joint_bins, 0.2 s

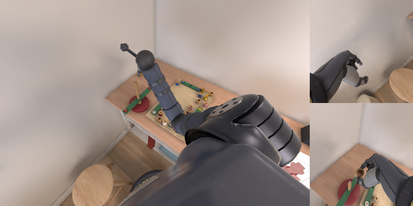R joints 23 12 1 115 -12 -101 64, 567 -330 283, 38 18 -91, 43 -90 0, 13, tips 14 27 124, 16 65 125, 7 45 63, -11 43 56, -22 41 51. L joints 62 109 -110 135 -21 -27 102, 341 406 201, 26 0 -97, -97 0 -26, 26, tips 15 -18 124, 15 -75 126, 7 -44 74, -10 -40 66, -22 -39 60. Torso joints 824. Base. Head -40 54. Camera 106 -47 726, 45 -38 -81, -64 -77 0

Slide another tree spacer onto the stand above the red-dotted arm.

132 130 110 126 126 122 144 0 128 128 128 128 128 128 128 128 128 128 128 128 128 128 128 128 128 128 128 128 128 128 70 128 128 128 128 128 128 128 128 128 128 128 128 128 128 128 128 128 128 128 128 128
